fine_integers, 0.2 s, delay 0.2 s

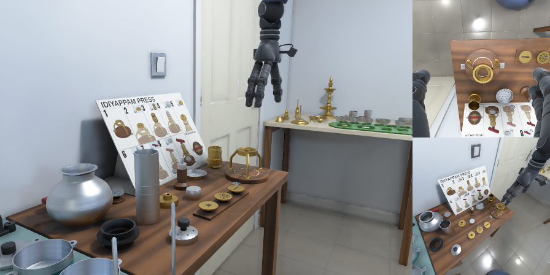R 640 -310 269, 0 0 -100, 0 100 0, 152, tips 0 -92 177, 15 90 178, -15 90 178. Base. Camera 222 615 355, 56 -80 -21, -82 -58 1
64043,-30966,26945,6,-31371,9,15230,0,-9179,17670,1517,9012,17823,-1517,9013,17823,0,0,0

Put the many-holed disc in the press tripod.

63813,-31267,27013,-4,-31382,-20,15230,0,-9175,17672,1517,9012,17824,-1517,9012,17824,4065,4009,6
